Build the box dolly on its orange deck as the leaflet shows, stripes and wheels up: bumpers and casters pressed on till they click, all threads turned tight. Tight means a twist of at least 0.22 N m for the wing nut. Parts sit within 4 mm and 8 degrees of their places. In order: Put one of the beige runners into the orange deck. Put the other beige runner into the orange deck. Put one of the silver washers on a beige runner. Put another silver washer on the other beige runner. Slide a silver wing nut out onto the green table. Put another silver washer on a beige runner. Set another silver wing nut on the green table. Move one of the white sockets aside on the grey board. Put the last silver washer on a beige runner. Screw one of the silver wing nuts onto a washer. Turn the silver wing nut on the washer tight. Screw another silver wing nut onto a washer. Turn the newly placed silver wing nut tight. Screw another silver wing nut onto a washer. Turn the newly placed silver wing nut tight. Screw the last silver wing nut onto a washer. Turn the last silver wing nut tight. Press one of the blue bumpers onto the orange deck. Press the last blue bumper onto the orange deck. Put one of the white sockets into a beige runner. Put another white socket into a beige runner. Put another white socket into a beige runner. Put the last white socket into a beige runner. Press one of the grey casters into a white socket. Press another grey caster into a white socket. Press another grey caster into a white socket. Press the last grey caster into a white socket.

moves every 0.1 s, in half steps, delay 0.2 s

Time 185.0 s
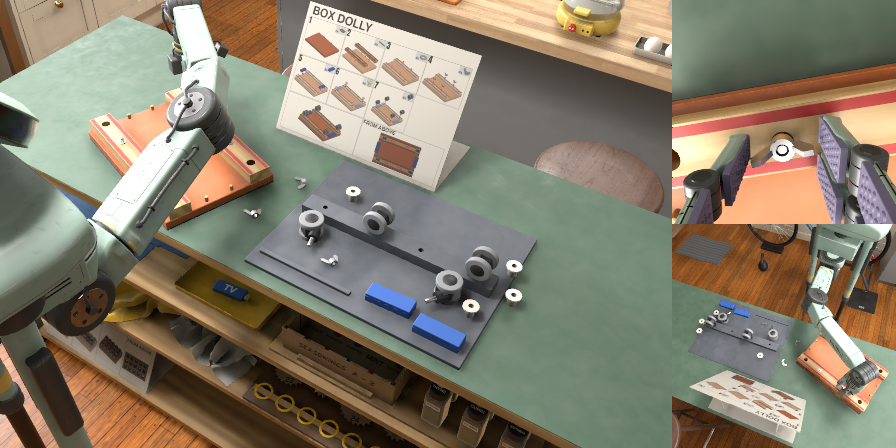C544 R424738590500600500556500417046e444686503

R500500500502380501500
R500500500502380501500
R501500498500378500500
R500500500500382500500
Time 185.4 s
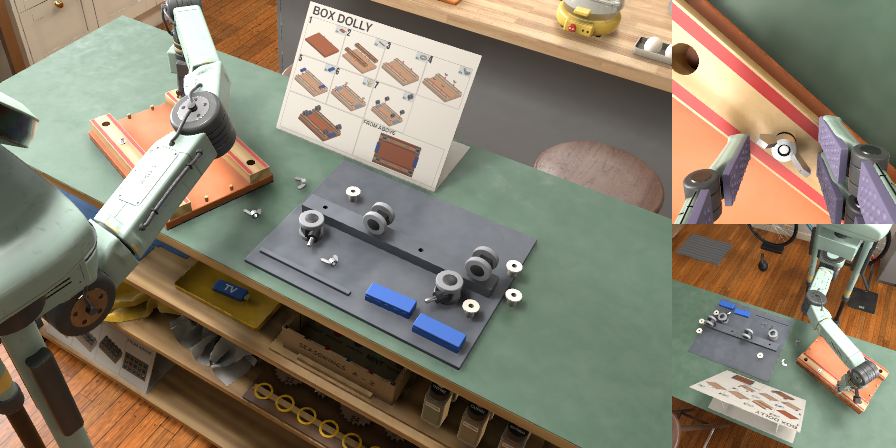C544 R424738590500600500600500491046e445689503

R500500500500380500500
R500500500501378498500
R500500500500380500500
R500500500500380500500
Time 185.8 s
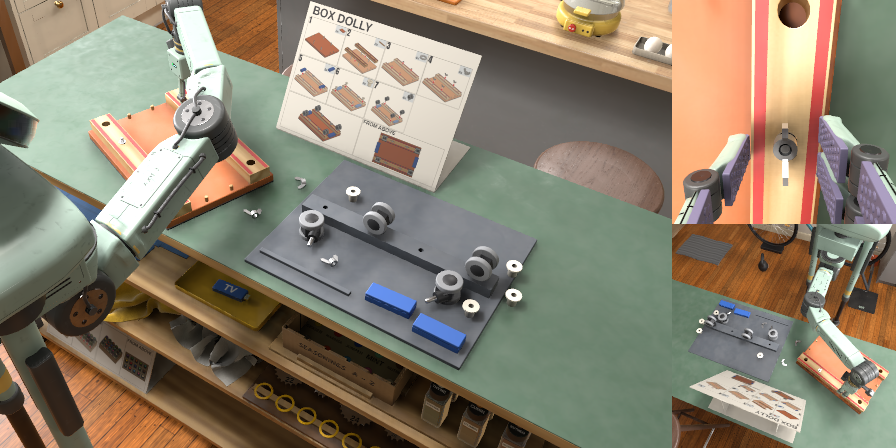C544 R424738590500600500568500573046e446691504

R502500501500382500500
R500500500500382500500
R500500500500382500500
R500500500500380500500
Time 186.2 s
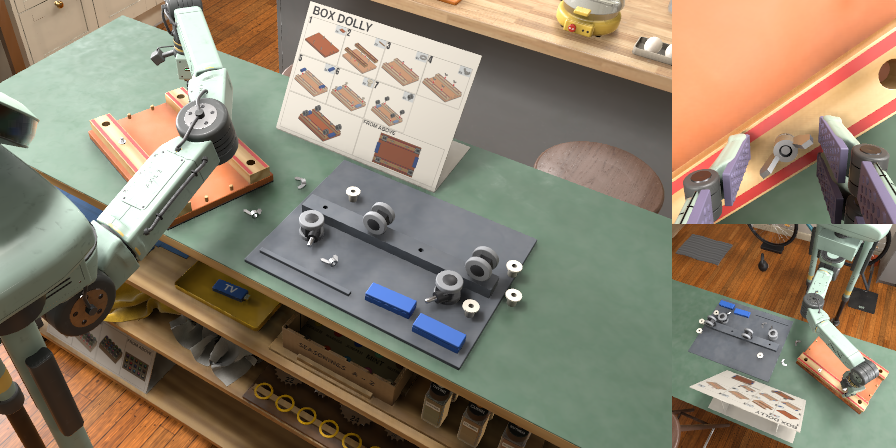C544 R424738590500600500496500600046e446693504

R500500500500380500460
R500502500500380500460
R500500500500390500460
R499500502500432500462
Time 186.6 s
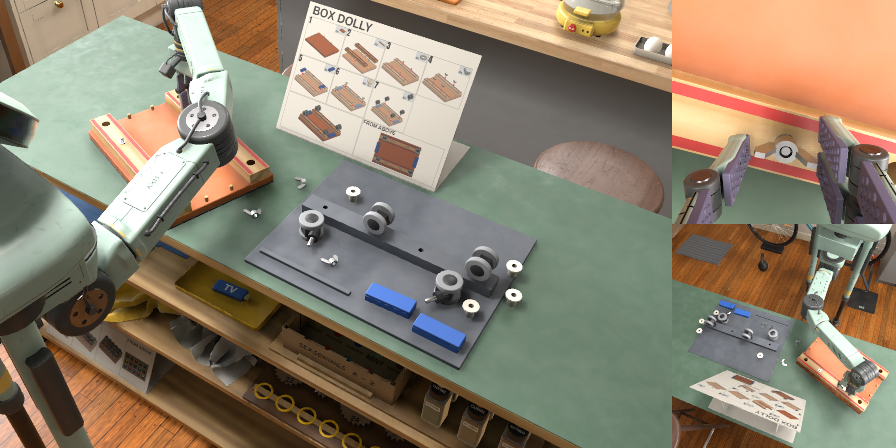C544 R424738590500600500413500550045e446694505

R503500500500482500500
R504500498500546500500
R503500500500596500500
R501500498498616499500
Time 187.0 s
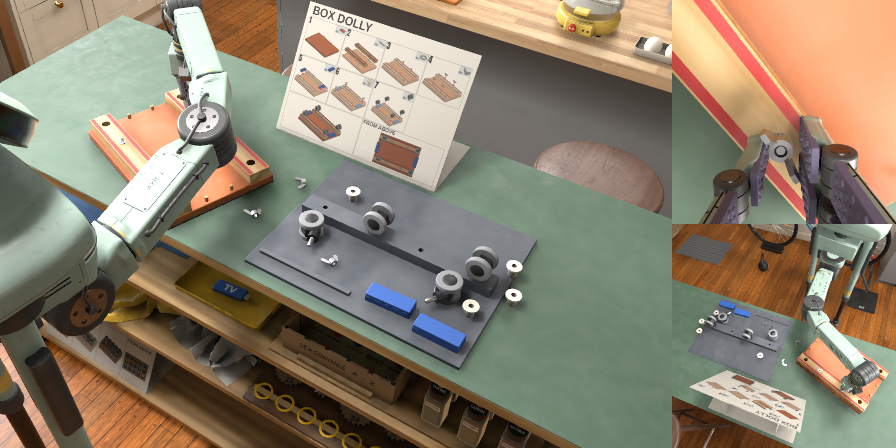C544 R424738590500600500400500501017e446695505

R501500498498622499500
R501498498500620500500
R501500498500620500500
R501498498500622500500
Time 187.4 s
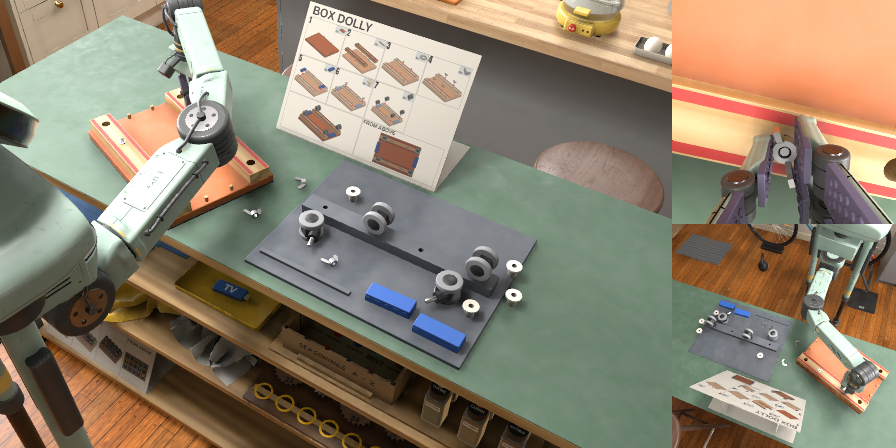C544 R424738590500600500430500571014e446694505

R501498498500622500500
R501498498500622500500
R501498498500620500500
R501498498498622499500
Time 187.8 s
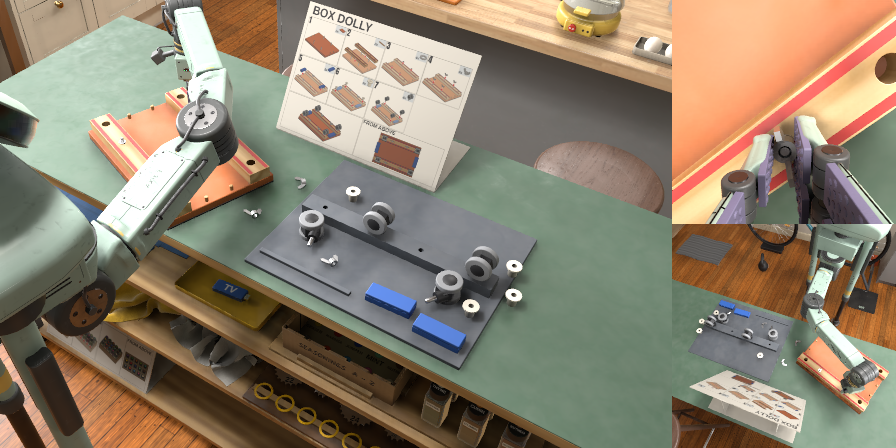C544 R424738590500600500513500599013e446693504

R501498498498620499500
R501498498500622500500
R501498498500620500500
R501498498498620499500
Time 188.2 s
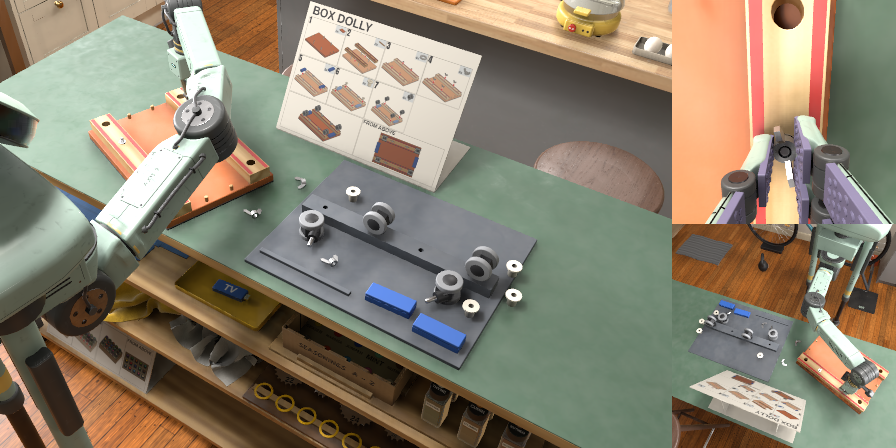C544 R424738590500600500585500552013e446691504

R501498498498620499500
R501498498498622499500
R501498498498622499500
R501498498498622499500
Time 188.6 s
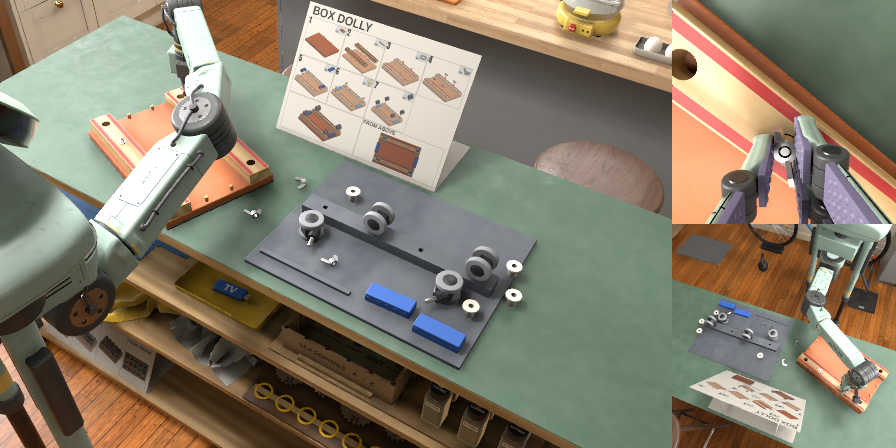C544 R424738590500600500597500477013e445689503

R501498498498618499500
R501498498500620500500
R501498498499620502500
R501498498499622502500
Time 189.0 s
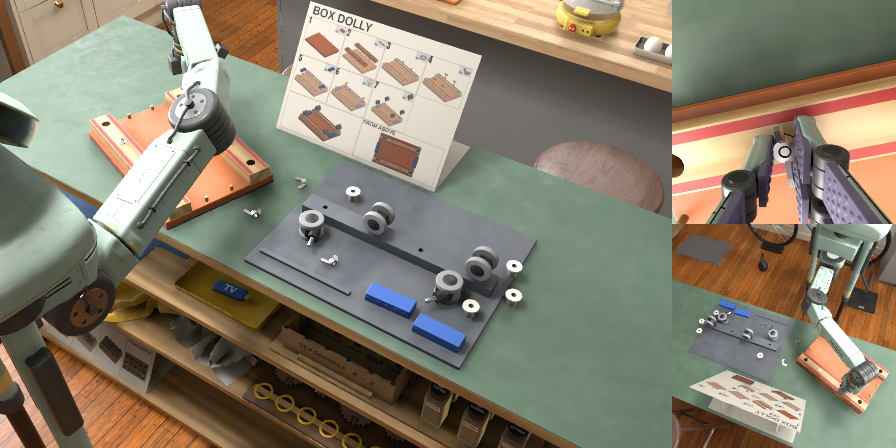C544 R424738591500600500532500405013e445687503

R501498498497622500500e487480497
R500498497497620500500
R500498497499610502500
R500498497499572502500
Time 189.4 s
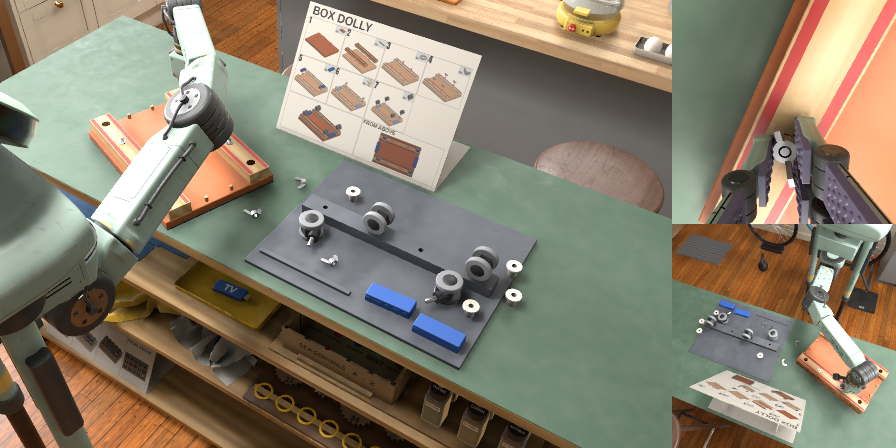C544 R424738591500600500444500417013e443683502

hold
R500498497500504500500
hold
hold
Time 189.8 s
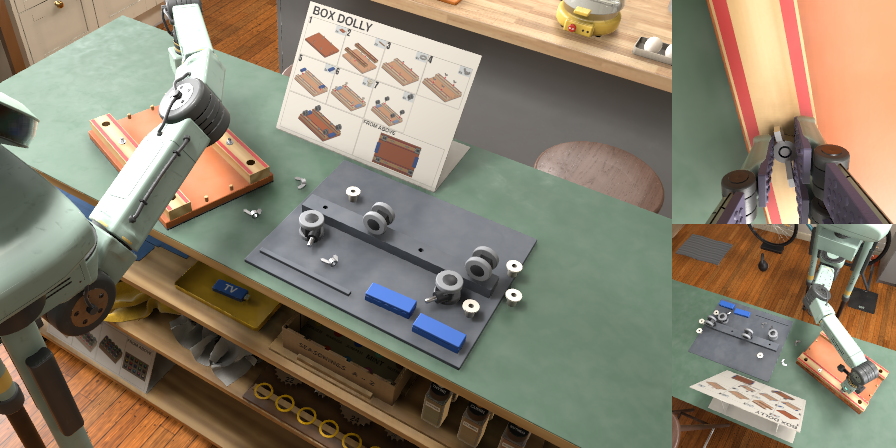C544 R424738591500600500410500456013e442681502

R500498497499498502513
hold
hold
R500500500
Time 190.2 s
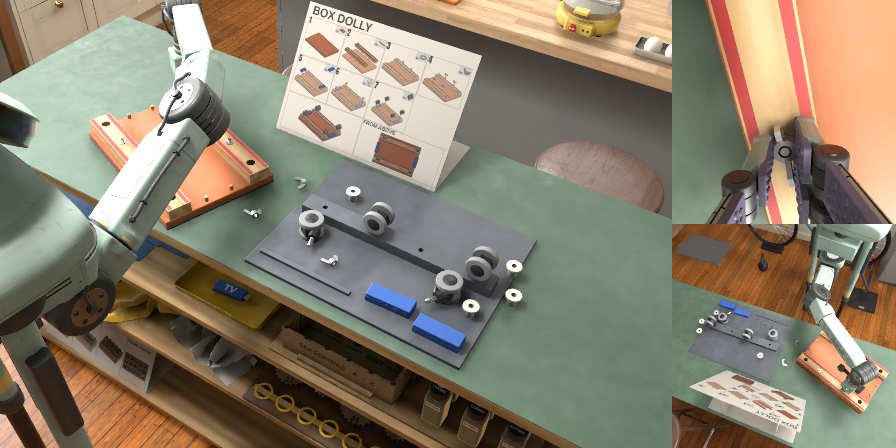C544 R424738590500600500410500457014e442681502

hold
hold
R500500500500492500519
R500500500500450500500
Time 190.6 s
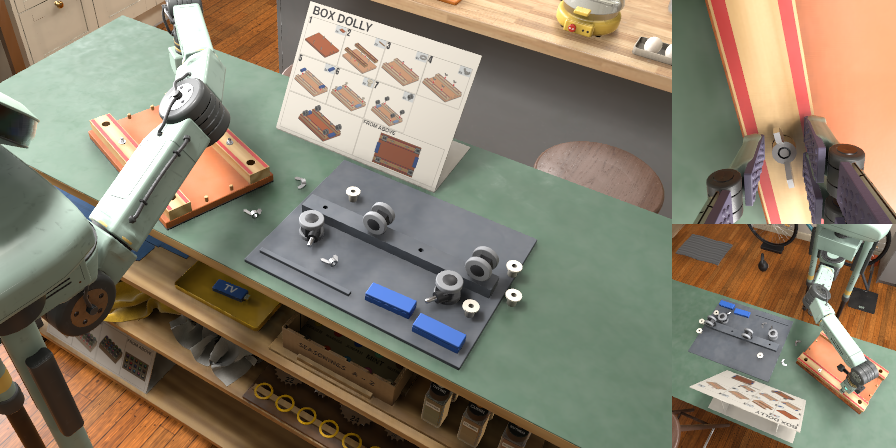C544 R424738590500600500410500456026e442681502

R500500500500406500500
R500500500500384500500
R500500500501382498500
R500500500501382498500
